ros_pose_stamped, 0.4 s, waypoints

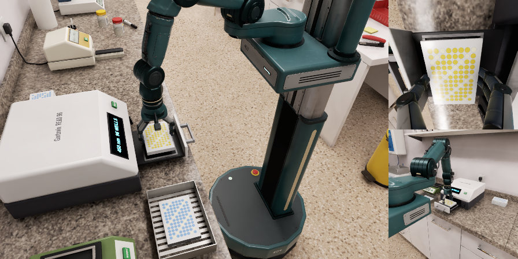R 504 103 68, -1 0 -100, 100 1 -1, 81, tips 0 -48 123, 10 47 124, -10 47 124. Camera 570 780 702, -20 -71 -67, -96 27 0
pose: {position: {x: 0.5036, y: 0.1029, z: 0.0683}, orientation: {x: -0.704, y: -0.710, z: 0.002, w: 0.002}}
gripper: {position: 0.0806}
thumb: {thumb_x: 0.0000, thumb_y: -0.0479, thumb_z: 0.1231}
index: {index_x: 0.0097, index_y: 0.0471, index_z: 0.1236}
middle: {middle_x: -0.0097, middle_y: 0.0470, middle_z: 0.1235}

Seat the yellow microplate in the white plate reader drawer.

pose: {position: {x: 0.5032, y: 0.1035, z: 0.0530}, orientation: {x: -0.706, y: -0.708, z: -0.001, w: 0.001}}
gripper: {position: 0.0660}
thumb: {thumb_x: 0.0000, thumb_y: -0.0299, thumb_z: 0.1231}
index: {index_x: 0.0097, index_y: 0.0331, index_z: 0.1240}
middle: {middle_x: -0.0097, middle_y: 0.0327, middle_z: 0.1240}
